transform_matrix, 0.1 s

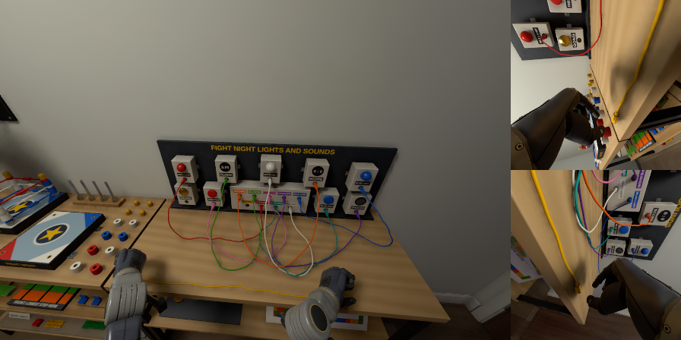R 392 -242 46, 4 -80 -59, 100 -1 7, 7, tips 15 31 125, 15 63 125, 7 43 74, -10 40 66, -21 39 59. L 401 454 48, 6 80 -59, -100 1 -7, 8, tips 15 -30 124, 15 -63 125, 7 -44 74, -10 -40 66, -21 -39 59. Base. Camera 121 8 627, 84 7 -54, 8 -100 0
right matrix: 0.060 0.998 0.036 0.392 0.596 -0.007 -0.803 -0.242 -0.801 0.070 -0.595 0.046; gripper: 0.007; thumb: 0.015 0.031 0.125; index: 0.015 0.063 0.125; middle: 0.007 0.043 0.074; ring: -0.010 0.040 0.066; little: -0.021 0.039 0.059
left matrix: 0.052 -0.997 0.055 0.401 -0.597 0.013 0.802 0.454 -0.801 -0.075 -0.594 0.048; gripper: 0.008; thumb: 0.015 -0.030 0.124; index: 0.015 -0.063 0.125; middle: 0.007 -0.044 0.074; ring: -0.010 -0.040 0.066; little: -0.021 -0.039 0.059
base: 0.000 0.000 0.000

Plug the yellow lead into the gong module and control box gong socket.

right matrix: 0.066 0.997 0.040 0.392 0.596 -0.007 -0.803 -0.242 -0.800 0.077 -0.595 0.044; middle: 0.007 0.043 0.073; little: -0.021 0.040 0.059
left matrix: 0.054 -0.997 0.059 0.400 -0.596 0.015 0.803 0.454 -0.801 -0.079 -0.594 0.043; thumb: 0.015 -0.031 0.124; index: 0.015 -0.062 0.126; middle: 0.006 -0.044 0.075; little: -0.022 -0.039 0.059
